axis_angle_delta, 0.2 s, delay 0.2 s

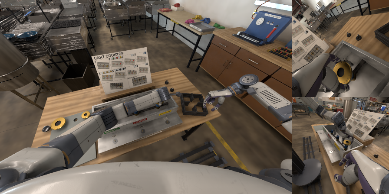R 442 -389 1012, -44 23 -87, 46 89 0, 17, tips 15 24 124, 15 70 125, 6 43 74, -10 40 66, -21 39 59. L 573 -103 912, -1 1 -100, -100 -5 0, 73, tips 15 -3 124, 24 -91 126, 7 -91 125, -10 -43 56, -22 -42 50. Base. Head 0 52. Camera 126 0 1525, 62 0 -79, 0 -100 0

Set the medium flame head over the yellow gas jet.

right position: 0.0 0.0 0.0; gripper: 1.7; thumb: 0.0 0.0 0.0; index: 0.0 -0.1 0.0; middle: 0.0 0.0 0.0; ring: 0.0 0.0 0.0; little: 0.0 0.0 0.0
left position: -0.1 0.0 -1.1; gripper: 5.9; thumb: 0.1 -1.9 0.0; index: -0.1 0.9 0.1; middle: 0.0 0.8 -0.1; ring: 0.0 0.0 0.0; little: 0.1 0.1 0.1
base: 0.0 0.0 0.0
